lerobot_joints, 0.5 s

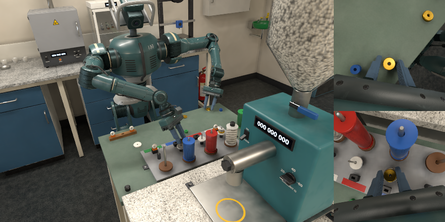R joints 96 16 -113 87 -107 48 50, 567 7 79, 43 25 -87, 50 -86 1, 29. L joints 94 105 -124 128 -88 43 -45, 291 333 17, 26 -43 -87, -86 -51 0, 37. Torso joints 410. Base. Camera 1327 -368 709, -80 33 -50, 41 91 -5
{"right_j1.pos": 96.4, "right_j2.pos": 16.3, "right_j3.pos": -112.8, "right_j4.pos": 86.7, "right_j5.pos": -106.7, "right_j6.pos": 47.8, "right_j7.pos": 50.5, "right_grip.pos": 26, "left_j1.pos": 93.8, "left_j2.pos": 105.0, "left_j3.pos": -124.1, "left_j4.pos": 128.2, "left_j5.pos": -88.3, "left_j6.pos": 43.2, "left_j7.pos": -45.2, "left_grip.pos": 33, "t1.pos": 410.4, "forward.pos": 0.0, "left.pos": 0.0, "turn_left.pos": 0.0}

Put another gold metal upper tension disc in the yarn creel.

{"right_j1.pos": 94.0, "right_j2.pos": 15.7, "right_j3.pos": -113.7, "right_j4.pos": 85.5, "right_j5.pos": -109.3, "right_j6.pos": 46.3, "right_j7.pos": 51.6, "right_grip.pos": 0, "left_j1.pos": 93.8, "left_j2.pos": 105.1, "left_j3.pos": -124.0, "left_j4.pos": 128.2, "left_j5.pos": -88.3, "left_j6.pos": 43.2, "left_j7.pos": -45.2, "left_grip.pos": 0, "t1.pos": 410.4, "forward.pos": -0.2, "left.pos": 0.0, "turn_left.pos": 0.0}
